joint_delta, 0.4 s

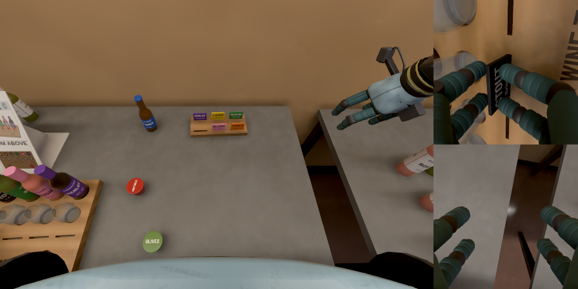R joints 109 88 -96 126 91 -85 117, 421 -330 1125, 29 6 -96, 20 -98 0, 66, tips 19 -41 131, 19 41 131, -19 41 131, -19 -41 131. L joints 116 138 -124 81 94 -56 -54, 176 674 875, 42 2 -91, -91 -5 -42, 11, tips 18 1 128, 19 -26 133, -19 -26 133, -19 0 125. Torso joints 781. Base. Head 0 57. Camera 121 1 1467, 54 0 -84, 0 -100 0

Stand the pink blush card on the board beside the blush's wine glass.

R489470494495494509493476t500513501i500488500m500488500r500512500 L499502502499502498496501t500500500i500499499m500499499r500501501 B500500500 E500500
